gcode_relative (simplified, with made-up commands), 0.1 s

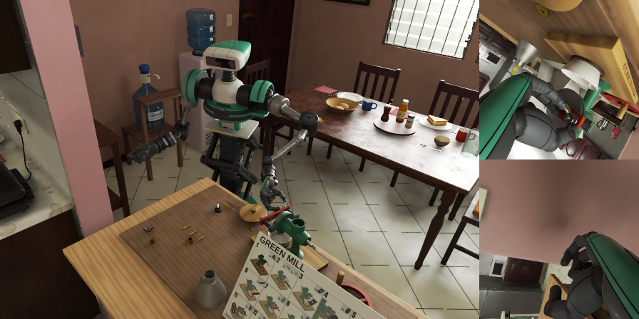R 621 -211 181, 97 24 11, 26 -89 -36, 19, tips 17 23 106, 17 70 107, 6 44 74, -10 40 66, -22 39 59. L 622 509 146, 51 86 1, -74 44 50, 25, tips 24 -26 124, 22 -67 125, 6 -65 125, -10 -40 66, -22 -39 60. Base. Camera 1707 751 1026, -79 -32 -52, -39 92 4

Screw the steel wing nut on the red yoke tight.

T2 G91 G1 X0.0 Y0.0 Z0.0 A0.0 B0.0 C0.0 S6.3
T2 M100 (thumb) 1.9 -7.0 -2.1
T2 M100 (index) -0.2 3.1 -1.0
T2 M100 (middle) 0.0 3.4 -1.2
T2 M100 (ring) 0.0 0.0 -1.0
